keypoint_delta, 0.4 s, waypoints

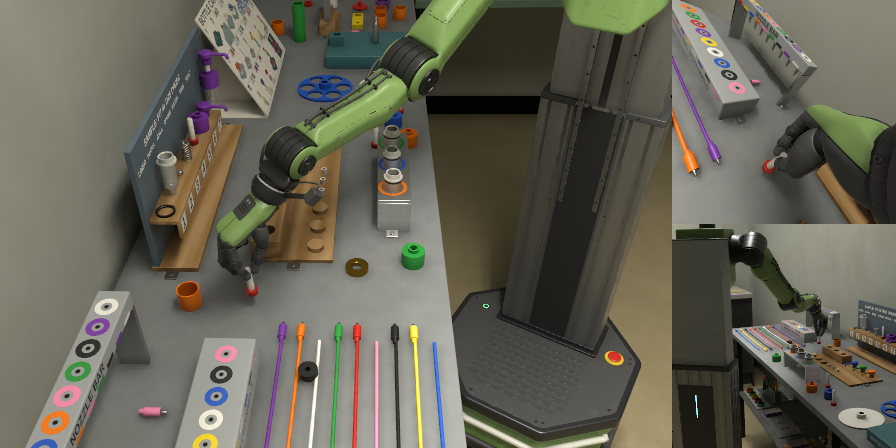R -173 772 854, 0 100 0, -89 0 -47, 2, tips 16 38 124, 24 53 126, 6 56 125, -10 41 57. Base. Camera 857, -2 62 78, 100 3 0

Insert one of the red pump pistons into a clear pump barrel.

R563467435498500505509500504t500510497i499495498m499493497r500500500 B500500500
